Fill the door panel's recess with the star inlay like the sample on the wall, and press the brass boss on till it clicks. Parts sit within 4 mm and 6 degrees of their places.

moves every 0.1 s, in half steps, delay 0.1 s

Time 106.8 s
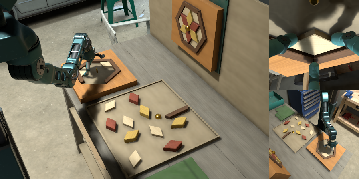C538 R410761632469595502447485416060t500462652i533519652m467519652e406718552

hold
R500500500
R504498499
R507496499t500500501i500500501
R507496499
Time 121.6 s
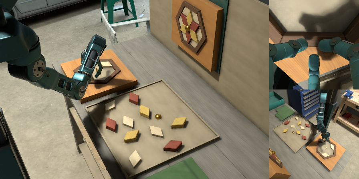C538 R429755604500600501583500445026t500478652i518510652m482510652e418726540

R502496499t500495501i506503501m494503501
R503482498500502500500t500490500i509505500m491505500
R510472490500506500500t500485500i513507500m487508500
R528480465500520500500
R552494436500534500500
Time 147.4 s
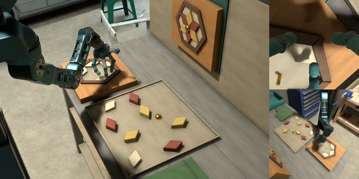C538 R449751603505597476418490443061t500461652i534519653m467519652e413720549

R576502428515574496500
R576500428513576495500
R574500426513576495500
R574498429512574493500
R574500429512574493500
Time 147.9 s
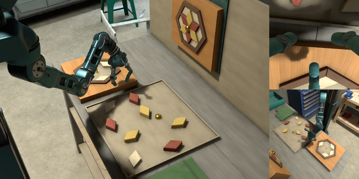C538 R469751584497599490400498506061t500461652i534519653m467519652e423723541

R573502430512572493500
R563506438512564493500
R552510449508552494500
R531522468505534496500
R516530485500518497500
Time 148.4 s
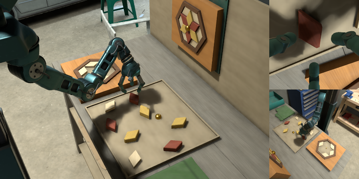C538 R483754571499600500416499555061t500461652i534519653m467519652e430724534

R503524495
R502508499
hold
R500500500
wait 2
R498500501
R498500501
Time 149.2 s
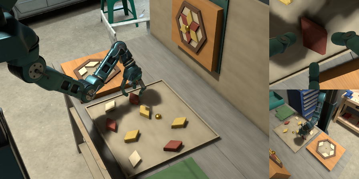C538 R484757570500600499418500557061t500461652i534519653m467519652e430724534

R498500501
hold
hold
R500516500
R500534500
R499544498
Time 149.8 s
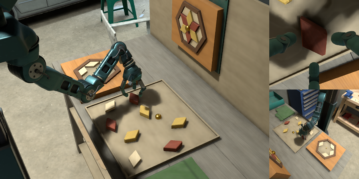C538 R484760570500600499418500557061t500461652i534519653m467519652e429725533

R500540500
R500524500
hold
R500500500
hold
Rt500502500i497499500m502499500
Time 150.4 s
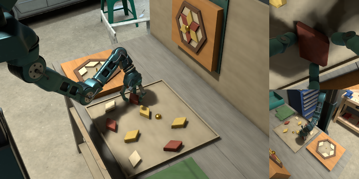C538 R484765570500600499418500557061t500461652i534519653m467519652e428726532

Rt500504500i496497500m504498500
Rt500504500m504498500
Rt500504500i496498500m504498500
Rt500500501i499499500m501500500
Rt500503499i495497498m505497498
Rt500507498i490494497m509495497
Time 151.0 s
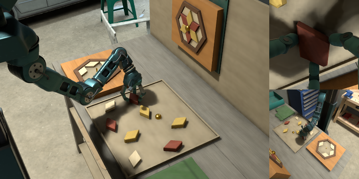C538 R484765570500600499418500557053t500464653i530517653m470517652e428726532

Rt500509497i488493496m511494496
R500498500
R500480500m509495497
R500460503503502500500t500507498
R498440517512508499500
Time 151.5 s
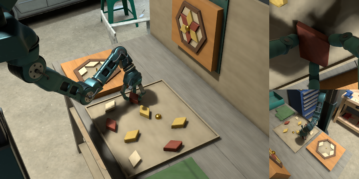C538 R483762570500600500418500557051t500466652i529517652m472516652e429725533

R497434538522518496500
R492442567538532493500
R489456587551544491500
R491464596558550493500
R494466596559552494500
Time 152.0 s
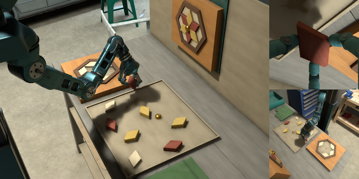C538 R482748588511594533437481576051t500466652i529517652m472516652e429722537

R496464589557554498500
R496462582557556501500
R497462574555558505500
R496464566551558511500
R496468556548560516500
